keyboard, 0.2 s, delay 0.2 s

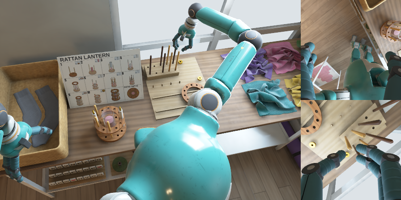R 197 927 905, -17 99 -3, -89 -14 43, 18, tips 0 -18 145, 12 17 147, -12 17 147. L -317 666 219, 0 100 1, 39 -1 92, 126, tips 0 75 145, 12 -74 147, -12 -74 147. Base. Camera 1162, 3 85 52, 100 -4 0

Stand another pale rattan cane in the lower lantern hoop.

-
